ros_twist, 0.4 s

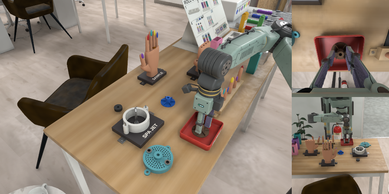R 519 -15 37, 0 0 -100, -21 -98 0, 32. Base. Camera 462 513 579, 35 -69 -64, -90 -44 -3

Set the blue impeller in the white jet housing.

twist: {linear: {x: 0.003, y: 0.000, z: 0.111}, angular: {x: -0.01, y: -0.19, z: 0.00}}
gripper: {position: 0.042}
cmd_vel: {linear: {x: 0.000, y: 0.000}, angular: {z: 0.000}}
